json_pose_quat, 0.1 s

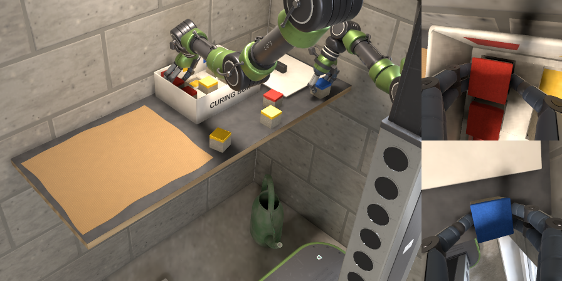R 391 -307 42, 18 -27 -94, -11 -96 26, 50, tips 0 -34 145, 12 33 146, -12 33 146. L 726 94 54, 30 26 -92, 8 -97 -25, 45, tips 0 31 144, 12 -31 146, -12 -31 146. Base. Camera -476 1037 1025, 57 -53 -63, -67 -74 1
{"right": {"position": [0.391, -0.307, 0.042], "rotation": [0.135, 0.985, -0.044, 0.099], "gripper": 0.050, "thumb": [0.000, -0.034, 0.145], "index": [0.012, 0.033, 0.146], "middle": [-0.012, 0.033, 0.146]}, "left": {"position": [0.726, 0.094, 0.054], "rotation": [0.129, -0.979, -0.022, -0.155], "gripper": 0.045, "thumb": [0.000, 0.031, 0.144], "index": [0.012, -0.031, 0.146], "middle": [-0.012, -0.031, 0.146]}, "base": [0.000, 0.000, 0.000]}

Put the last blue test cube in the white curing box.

{"right": {"position": [0.390, -0.308, 0.043], "gripper": 0.031, "thumb": [0.000, -0.003, 0.133], "index": [0.012, 0.008, 0.139], "middle": [-0.012, 0.009, 0.139]}, "left": {"position": [0.726, 0.094, 0.046], "rotation": [0.129, -0.979, -0.021, -0.156], "gripper": 0.032, "thumb": [0.000, 0.032, 0.144], "index": [0.012, -0.032, 0.146], "middle": [-0.012, -0.032, 0.146]}}
